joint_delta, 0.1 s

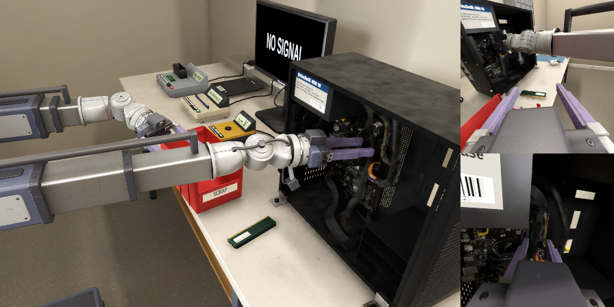R joints 8 127 127 -58 -7 58, 928 -320 232, 97 -24 -6, -24 -97 0, 36. L joints -10 16 32 71 -54 -78, 597 -112 183, 44 -86 -27, -89 -46 0, 80. Torso joints 558. Camera 396 -778 622, 36 77 -53, 90 -43 -1

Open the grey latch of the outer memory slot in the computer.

R506501501259516738500
